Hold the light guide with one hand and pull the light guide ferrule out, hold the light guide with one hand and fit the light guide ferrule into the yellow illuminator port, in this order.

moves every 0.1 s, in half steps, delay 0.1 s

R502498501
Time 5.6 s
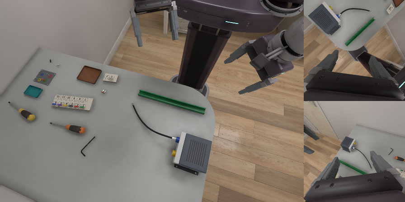C566 R501579336516568428404495473094e508478405 L559597317471595511468480593094e589485347

B500497502
L501498503 B499488508
R496500503 B498475516
R492500507 B497463525
B497452532
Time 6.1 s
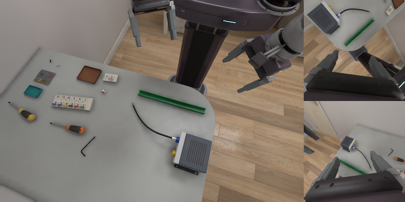C566 R498579337518568429405494470094e504478406 L557598319470595510465479591094e586485350

B496443537
B496437541
B496434544
B497433545
B496433544
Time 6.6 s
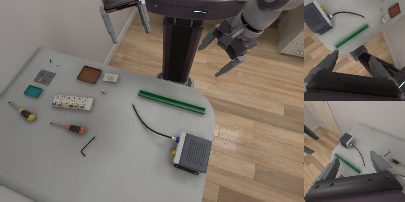C566 R479579343528568432410494457094e478478411 L540597333469595505452480586094e567485366

B496437541
B497444537
B497453531
B497464524
B498476516
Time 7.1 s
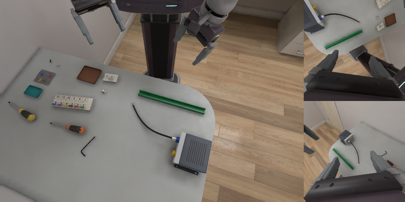C566 R461579344537568436416495446094e450478412 L522597343469595501441480578094e545485380

B499488508
hold
hold
hold
hold
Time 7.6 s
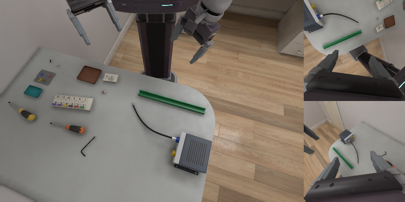C566 R460579344538568437418494444094e444478412 L521597344469595501440480577094e540485383

hold
R501514494500498500497 L495508493490518497497
R507530483500496500491 L494520481480538496492
R513546471500494500500 L492532468472556494500
R516554466501494498494 L489538460466566491496
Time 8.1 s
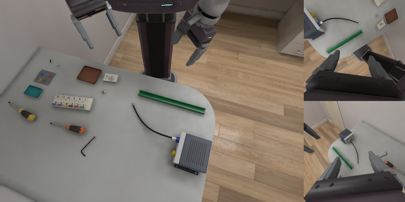C566 R461583342539568438419495442085e443480407 L520600342471596497454489588086e539486381

R517560464501494498500 L489542458462572486500
R514558465498492499495 L490540459461574484495
R513558466498492499500 L489538460463574480500
R515558467500494500494 L489538460464574478495
R517560468501494498500 L491540461465574477500
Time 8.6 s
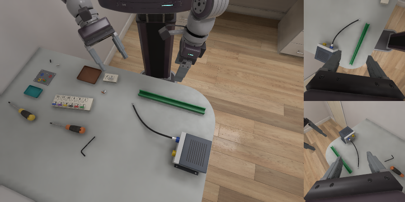C566 R465599332544568441423496437068e441491386 L517611331479596483518521596072e535495376

R517560468499494497495 L491540461466572475496
R517558468498492499500 L491540461468572471500
R515558467498492499494 L491540461468572467495
R515558467498494499500 L491538461469572465500
R517558468498494499494 L491538461471570462495
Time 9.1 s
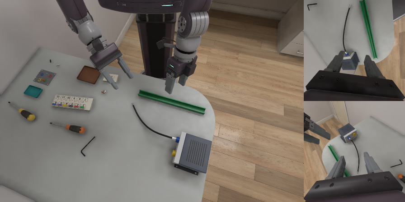C566 R469614323549567445427497432057e442506370 L515623320488594467577530556063e531508374

R517558468500494500500 L491538461472570460500
R517560468501494498495 L491540461475570457496
R517560468499492497500 L491540461476568456500
R517558468498492499494 L493540462478566452495
R517558468498494499500 L493540462479566450500
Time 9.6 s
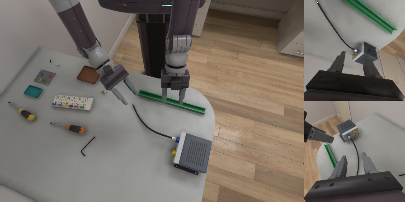C566 R473630314554566448432498427040e443523359 L513634310497588452600500494049e523517363

R518558471498494499495 L495540463481564447495
R518560471498494499500 L496540466482562445500
R518560471500494500500 L496540466484562444500
R518560471500494500500 L496540466488560442500
R518560471498492499500 L496542464489558440500
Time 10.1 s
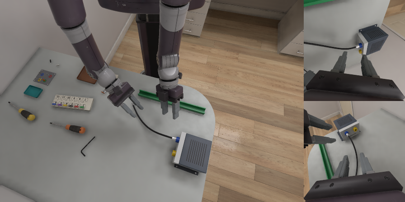C566 R478646306557566451436499423035e445540352 L511645300507579439570452447044e515531353

R520560472498492499500 L497544467490556438500
R520560475499494497500 L500542470492554439500
R519556476498494499500 L501540473494552440500
R519552481498494499500 L502538476496546444500
R516540488498496499500 L503530481498536453500
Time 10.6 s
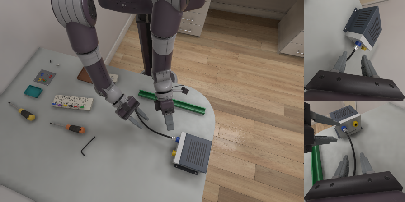C566 R483662298562565455442499419035e447558348 L511656291515569429504428431044e509548348

R511528492 L502520488497524467500
R506514497 L501510494499514481500
R503506499 L502504501499506493500
L502500501498502499500
R502498501
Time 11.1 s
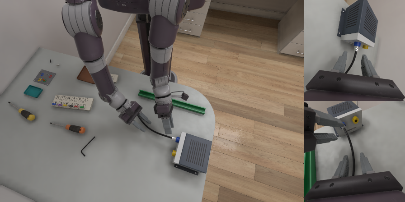C566 R485668297562564456443499418035e448567348 L511661289518565426478429433044e508556348

hold
R502498501500498500500
hold
R499498502
hold
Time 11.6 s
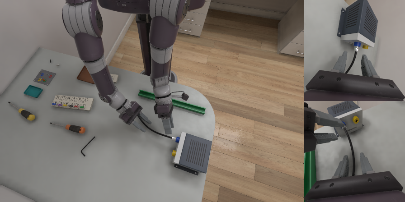C566 R485668296563564456443499418035e448567348 L511661289518564426478429433044e508556348

hold
R501496503 L501496503
hold
R503496504 L501496503
hold
R501498503 L501498503
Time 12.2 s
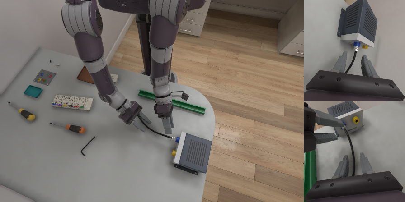C566 R485668297563564456443499418035e448567348 L511660289518564425478429433044e508556348

hold
R507502499500500500496 L503504495500500500496
R519508494 L505510482
R528514490 L509516471500500500493
R529518488 L510520469
R526518489497500501497 L509520471499500502500
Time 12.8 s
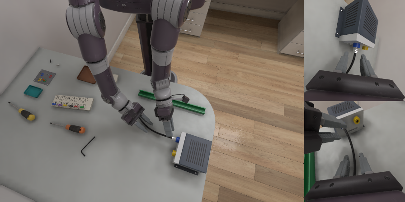C566 R488670295563564456443500418031e450569348 L512663285518564426478429433037e509559346

R521514491 L507518479
R516512495 L504512484
R511508497 L503508490
R505504498 L501504494
hold
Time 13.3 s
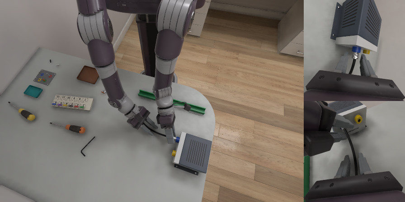C566 R493674293563564456443499418028e454575349 L514667280518564426479429433037e512565345

R502498501
hold
R501498503500500500479 L501498503500500500463
hold
hold
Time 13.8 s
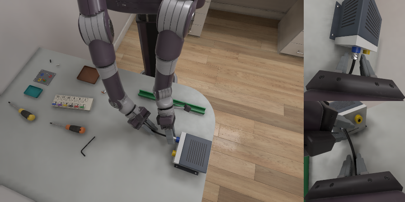C566 R494674292563564456443499418008e454575349 L514667279518564425479429433020e512565345

hold
hold
R501498503500500500497
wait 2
R498498504 L498498504
R495498504 L495498504
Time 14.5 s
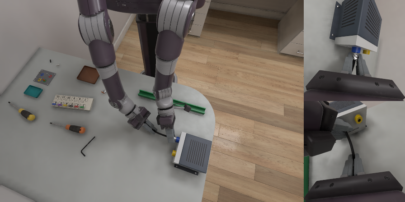C566 R494674292563564456443499418007e454575349 L514667279518564425479429433016e512565345

R490498506 L489498508
R485498508 L482498508
R480498508 L478498511
R479498509 L478498511
R479498509 L478498511
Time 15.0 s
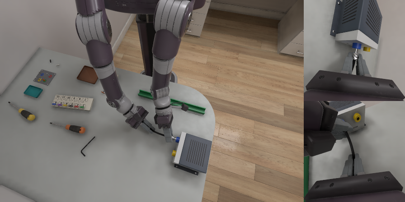C566 R491675293563564456443499418007e452575349 L511667280518564425479429433016e510565345

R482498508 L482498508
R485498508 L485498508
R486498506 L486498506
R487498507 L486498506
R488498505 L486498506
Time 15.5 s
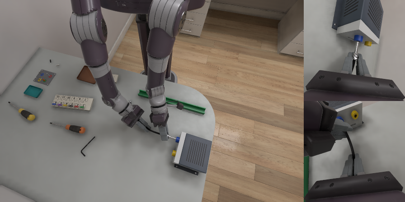C566 R486674295563564456443499418007e449574349 L506668282518564426479429433016e507566347

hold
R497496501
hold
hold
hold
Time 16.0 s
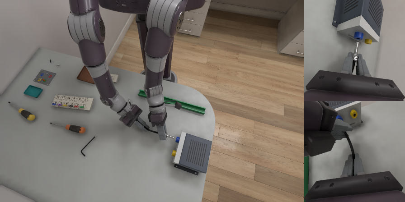C566 R484674295563564456443499418007e448574349 L504668282518564426479429433016e505566347

R497498485 L494498486
R490498468 L488498467499502502500
R483498450 L482498449
R483498443 L480498444501502503500
R488496450 L482498452501502503500
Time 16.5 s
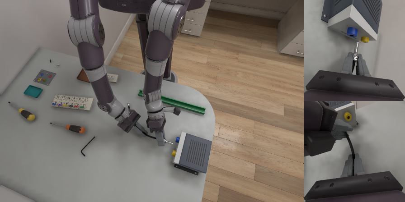C566 R482675287563564456443499418007e446577348 L502668274517564425479428433016e506568346

R494496465 L491498466500502504500
R501496480 L499496481
R506496492 L504496493
R508496498 L505496498500502500500
R507498499 L504498500
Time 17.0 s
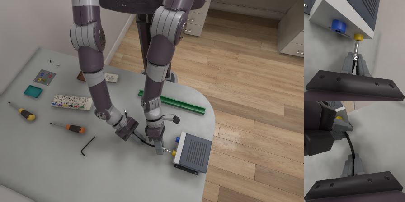C566 R481674280563564456443499418007e445582347 L501668267515565425480428433016e508572345

hold
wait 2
R504496502 L501498503
R506496501 L504498502
R509496500 L506498501
R509498500 L507498499
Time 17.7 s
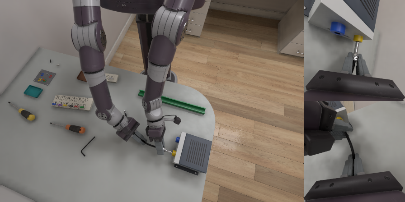C566 R482675280563564456443499418007e446582347 L502668267515565425479428433016e508572344

L506498501
hold
R504496502
hold
hold
